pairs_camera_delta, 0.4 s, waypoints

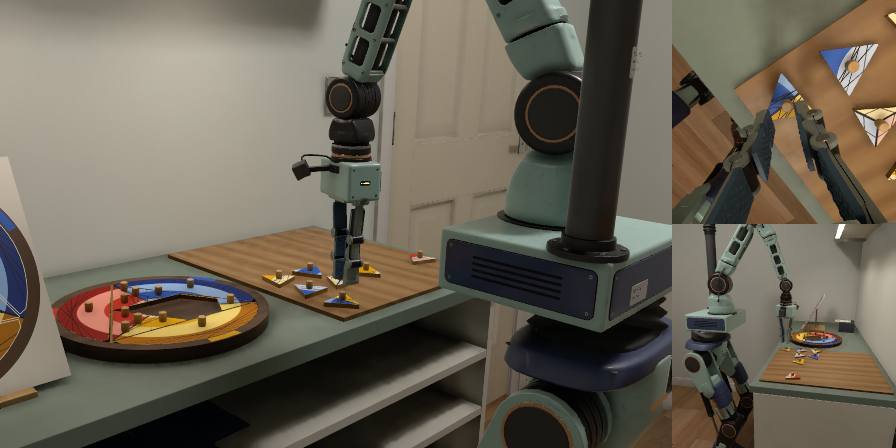R 16 74 1206, -4 97 23, -49 -22 85, 24. Base. Camera 410, 4 -97 -22

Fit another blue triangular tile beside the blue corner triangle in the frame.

position x=-3 y=+30 z=+10 | base forward=+0 left=+0 turn_left=+0.0
